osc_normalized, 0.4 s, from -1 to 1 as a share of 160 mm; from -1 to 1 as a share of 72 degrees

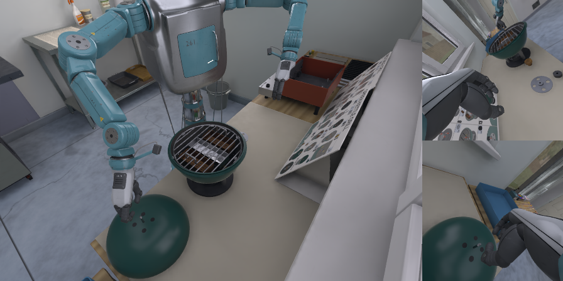R 553 -553 941, 0 1 -100, 72 -69 0, 13, tips 17 26 106, 17 65 108, 6 43 74. L 480 140 1002, 5 -9 -99, -54 84 -10, 30, tips 15 -24 125, 24 -69 126, 6 -69 125. Base. Camera 947 -547 1492, -60 42 -68, 61 79 -5

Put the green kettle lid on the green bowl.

[0.000, 0.000, -0.051, 0.000, 0.000, 0.000, 0.78, 0.000, 0.000, 0.000, 0.001, 0.025, 0.004, 0.000, -0.001, 0.011, 0.000, 0.000, 0.000, 0.000, 0.000, 0.000, 0.38, 0.000, 0.000, 0.000, 0.000, 0.000, 0.000, 0.000, 0.000, 0.000, 0.000, 0.000, 0.000]
